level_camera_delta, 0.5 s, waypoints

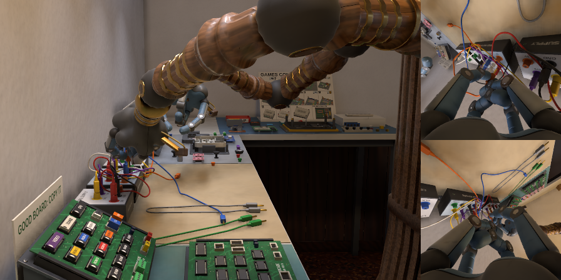R -95 210 1343, -22 64 -73, 2 -75 -66, 0, tips 0 21 145, 20 0 179, 0 -24 103, -19 0 179. L -202 254 1177, -35 64 69, 25 77 -59, 0, tips 0 -20 148, 13 0 176, 0 25 106, -13 0 175. Base. Camera 383, 0 18 98, 100 0 0

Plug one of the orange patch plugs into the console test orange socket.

R456518497491480486500t500505495i500500500m500500505r500500500 L499500500t500494493i481500488m500501508r518500488 B500500500
